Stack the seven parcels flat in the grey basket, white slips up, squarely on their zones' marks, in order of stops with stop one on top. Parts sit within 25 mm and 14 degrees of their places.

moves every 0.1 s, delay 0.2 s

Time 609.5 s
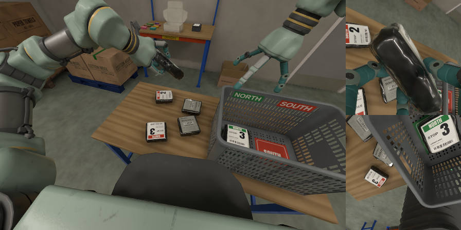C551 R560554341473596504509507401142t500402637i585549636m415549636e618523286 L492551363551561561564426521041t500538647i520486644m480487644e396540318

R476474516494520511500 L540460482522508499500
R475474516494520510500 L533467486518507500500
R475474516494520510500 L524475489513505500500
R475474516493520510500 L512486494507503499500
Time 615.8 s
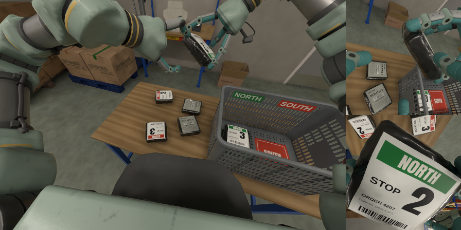C551 R528543361442581506454474415142t500427648i572540645m427541645e596527306 L497541347555552565562422510097t500557647i549472646m451472646e399531319

R527513481510482490500 L489541497479489499500t500523499i521488499m479488499
R527512480509482490500m539477506 L489540496479488500500t500522494i523487493m477487493
R526512479509482490500 L490540495480488500500t500521491i520488490m480489490
R527511480509482490500 L490541496480487500500t500514491
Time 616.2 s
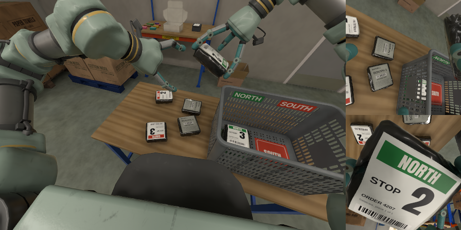C551 R537549355451587505472490405142t500427648i571540646m427541645e603527301 L492556346548567556557427539142t500586644i575457643m425457643e398537319

R526512480508481490500 L489541496481487501500t500507496m493496495
R526512481508481490500 L489540497481486501500t500504498
R526513480507481490500 L489540496482486502500t500502499
R527512480506481490500 L489541496482485502500i500500499
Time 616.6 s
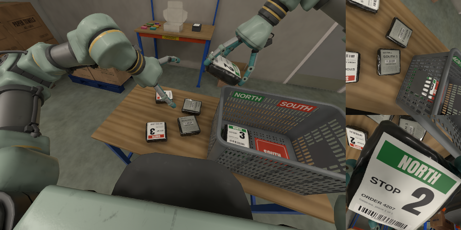C551 R547554348461592504494502400142t500427648i571540646m427541645e610526295 L488571345539580546549440563142t500598637i585451637m415451637e398543320

R526512480505481490500 L489540496483485503500
R526512481505480490500 L489541496483484503500
R525512481505480490500 L489540497483484504500
R526513481504480490500 L489541497484483504500
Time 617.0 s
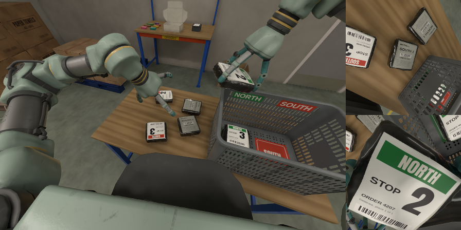C551 R555558343470595503515508401142t500427648i571540646m427541645e616525290 L485585343530588536538454580142t500598637i584451636m415451637e399550321

R526512481504480491500 L489540497485483505500
R526512481503480491500 L489541496485483506500
R526512481503480491500 L489541496486483506500
R525512480502480490500 L489541496486483507500
